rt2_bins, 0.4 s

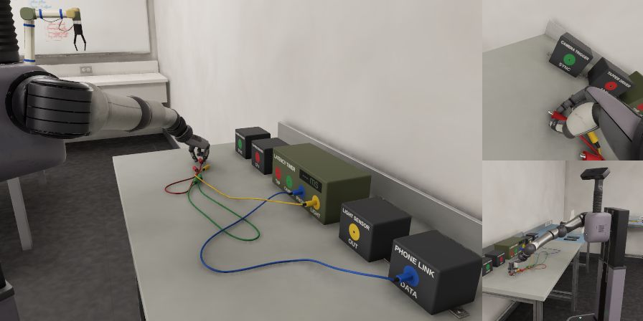R 666 100 833, 19 22 -96, 74 -67 -1, 7, tips 13 26 104, 13 53 105, 6 38 53, -8 35 48. Base. Camera -256 -842 1292, 73 60 -33, 63 -78 -1

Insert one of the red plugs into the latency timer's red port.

0 129 128 138 128 128 128 229 128 128 128 127 129 128 128 127 133 128 127 133 128 128 128
